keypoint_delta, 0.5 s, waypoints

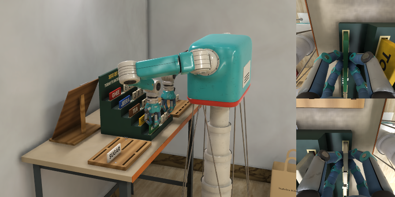R 111 772 2302, 0 100 -1, 40 -1 -92, 9, tips 0 -11 122, 11 0 122, 0 11 122, -11 0 122. L 18 773 2073, 1 100 0, -92 0 -40, 9, tips 0 11 122, 11 0 123, 0 -11 122, -11 0 122. Base. Camera 1618, 0 29 96, 100 1 0

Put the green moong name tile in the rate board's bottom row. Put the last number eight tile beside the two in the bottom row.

R500506500504501491497501508t500514491i478499486m500480487r521499486 L499505499509501504492501497t500485491i478501486m500520486r522501486 B500500500
